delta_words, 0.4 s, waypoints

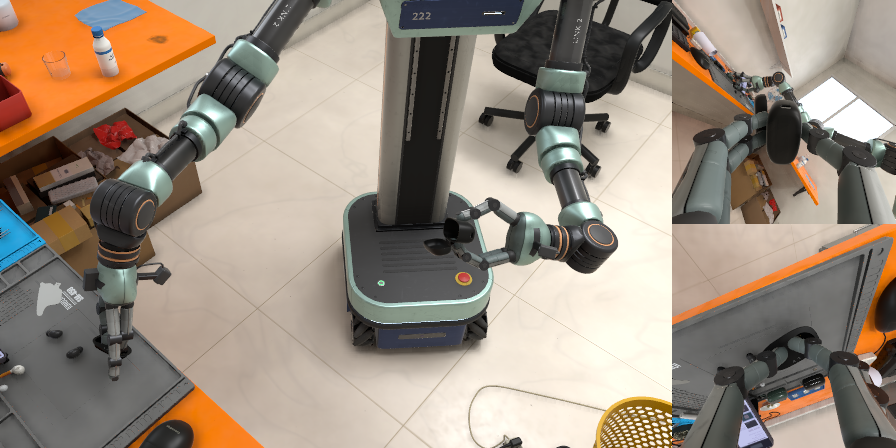R -371 833 515, -24 88 -41, 55 -23 -80, 30, tips 0 -5 144, 12 12 147, -12 74 147. L 198 740 661, -97 -24 -5, 17 -79 59, 29, tips 0 23 145, 12 -23 146, -12 -23 146. Camera 885, -1 74 68, 100 1 0

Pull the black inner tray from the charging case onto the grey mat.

R down 18 near 4 tipaway 0 close 15t500511494i499485494m500500500 L right 0 close 15t500477491i500519494m500520493
